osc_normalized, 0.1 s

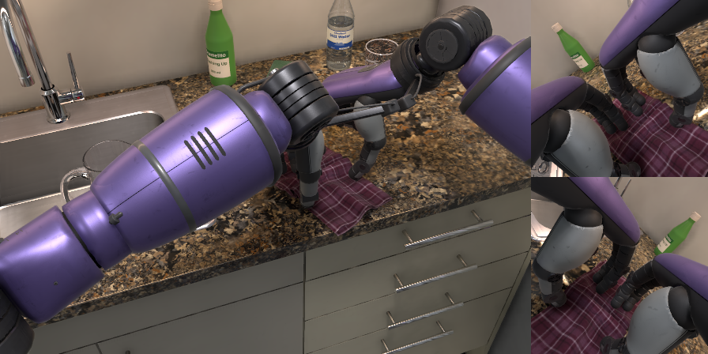R 868 -80 27, -3 9 -100, 80 59 2, 66, tips 27 42 216, 41 128 219, 11 139 219, -17 71 106, -37 70 96. L 831 14 27, 2 -10 -99, -100 -9 -1, 72, tips 28 -37 216, 41 -129 219, 11 -140 218, -17 -71 106, -36 -70 96. Camera 113 202 713, 73 -13 -67, -21 -98 -4

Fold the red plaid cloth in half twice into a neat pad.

[-0.038, -0.001, -0.006, -0.001, -0.002, -0.046, 0.22, 0.000, 0.000, 0.000, 0.006, -0.009, -0.001, 0.000, -0.007, 0.001, -0.005, 0.002, -0.010, -0.006, 0.003, -0.009, -0.022, 0.007, 0.000, 0.010, 0.001, -0.048, 0.15, 0.000, 0.000, 0.000, 0.000, 0.008, 0.004, 0.000, 0.000, 0.000, 0.001, -0.001, -0.009, 0.001, -0.002, -0.008]
